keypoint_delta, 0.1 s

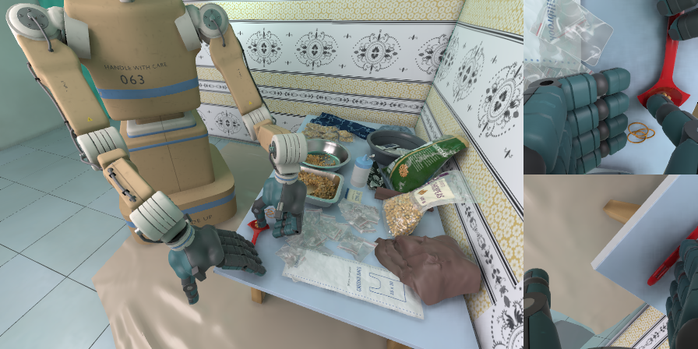R -110 577 344, 37 93 8, 85 -37 37, 156, tips 0 -96 181, 43 94 183, 14 94 183, -14 94 183, -43 94 183. L 53 545 491, -3 100 1, -97 -3 23, 25, tips 0 61 180, 43 10 166, 14 10 166, -14 10 166, -43 10 166. Camera 575, -1 59 81, 100 1 0

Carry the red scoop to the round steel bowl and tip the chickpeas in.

R501503501495497497497504498t500500500i500492503m500499500r500499500l500499500 L499500500503500499495500501t500499500i500500500m500500500r500500500l500500500
